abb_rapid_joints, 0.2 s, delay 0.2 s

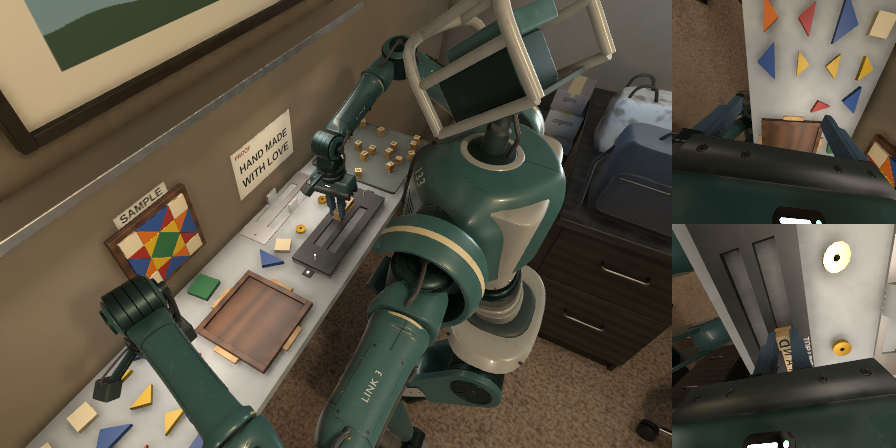R joints 101 24 -113 112 -80 71 -8, 357 -63 47, -12 -1 -99, 99 0 -12, 17. L joints 92 95 -80 109 -86 101 -84, 335 484 164, 1 0 -100, 99 -16 1, 110. Torso joints 334. Base. Camera -19 585 802, 35 -59 -73, -87 -50 -1
T_ROB_R: MoveAbsJ [101.2,24.1,-112.7,111.6,-79.9,70.9,-7.7], vmax, fine, tool0;
T_ROB_R: g_MoveTo 17.0;
T_ROB_L: MoveAbsJ [92.3,94.7,-80.5,109.2,-86.5,100.8,-84.5], vmax, fine, tool0;
T_ROB_L: g_MoveTo 110.0;
Set_torso [334.1];
Set_base [0.0,0.0,0.0];

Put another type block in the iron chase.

T_ROB_R: MoveAbsJ [100.8,24.1,-113.3,111.5,-81.3,70.2,-7.5], vmax, fine, tool0;
T_ROB_R: g_MoveTo 9.0;
Set_base [-0.1,0.0,0.0];
